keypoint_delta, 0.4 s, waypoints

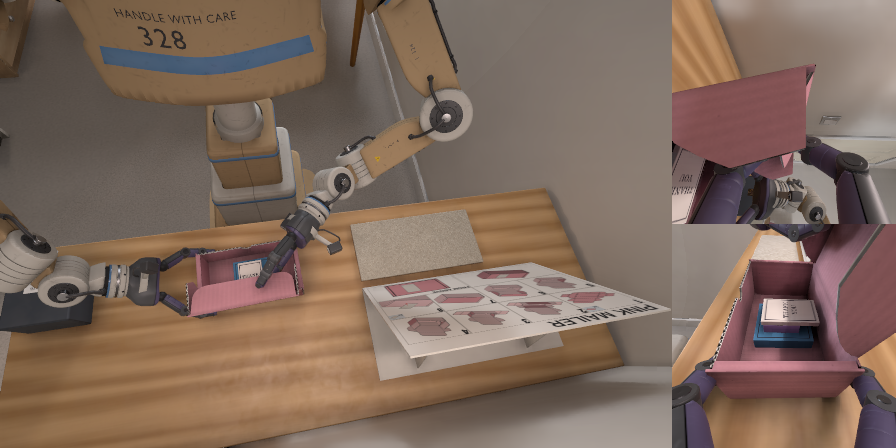R -217 714 158, 84 53 13, 16 -1 -99, 110, tips 0 -63 147, 0 64 148. L -88 606 136, -53 4 -85, 2 -100 -6, 0, tips 0 13 146, 0 -3 145. Base. Camera 754, 7 92 38, 100 -7 0

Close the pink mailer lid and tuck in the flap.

R500501500501501487498501517t500521502i500466502 L495488516501511499501511501t500483492i500518490 B500500500
